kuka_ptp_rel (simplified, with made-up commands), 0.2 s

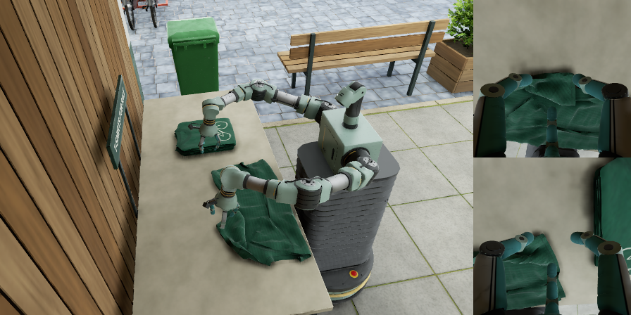R joints 107 31 -109 63 -105 94 -49, 660 -266 957, 17 2 -98, -62 -77 -12, 68, tips 0 -42 147, 36 21 147, -36 21 147. L joints 111 32 -110 71 -103 92 -31, 644 236 977, 20 -4 -98, 75 -63 18, 73, tips 0 45 146, 38 -22 146, -38 -22 146. Torso joints 281. Base. Camera 700 1183 2117, -10 -75 -65, -99 17 -4

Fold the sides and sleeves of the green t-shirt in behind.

R: PTP_REL {A1 -0.13, A2 -0.48, A3 -0.49, A4 -0.15, A5 0.54, A6 -0.04, A7 -7.06}
R: GRIP(66.9)
L: PTP_REL {A1 0.15, A2 -0.79, A3 -0.47, A4 1.10, A5 0.54, A6 0.71, A7 -5.26}
L: GRIP(71.2)
L: SET_index({index_x -0.4, index_y -0.1, index_z 0.6})
L: SET_middle({middle_x -1.4, middle_y -0.5, middle_z 0.1})
